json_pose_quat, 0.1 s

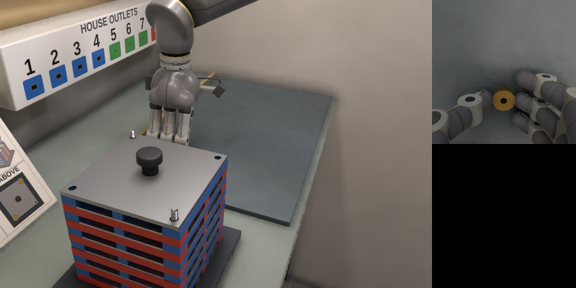R 731 -15 38, -1 0 -100, -35 94 0, 26, tips 0 -27 176, 30 24 178, 0 23 178, -30 23 178. Base. Camera 270 530 462, 47 -72 -51, -82 -57 4
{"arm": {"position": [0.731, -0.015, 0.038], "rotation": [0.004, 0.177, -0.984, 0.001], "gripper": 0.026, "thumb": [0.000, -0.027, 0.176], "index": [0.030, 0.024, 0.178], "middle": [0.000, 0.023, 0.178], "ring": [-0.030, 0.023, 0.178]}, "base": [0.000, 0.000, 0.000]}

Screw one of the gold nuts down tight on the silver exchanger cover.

{"arm": {"position": [0.732, -0.015, 0.036], "rotation": [0.003, 0.177, -0.984, 0.002], "gripper": 0.028, "thumb": [0.000, -0.025, 0.175], "index": [0.030, 0.024, 0.177], "middle": [0.000, 0.023, 0.177], "ring": [-0.030, 0.023, 0.177]}}
